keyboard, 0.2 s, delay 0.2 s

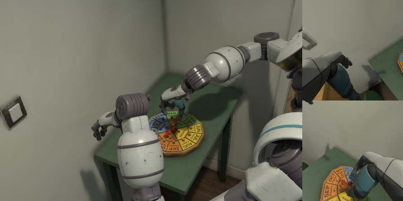R 20 1004 1166, -1 100 0, -87 0 50, 31, tips 21 23 153, 22 93 155, 9 54 93. L -202 891 905, 0 100 0, 87 0 -50, 119, tips 21 14 152, 30 -130 154, 6 -130 154. Base. Camera 1205, -5 62 79, 100 8 0

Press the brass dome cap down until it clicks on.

R> a1 f1 s29
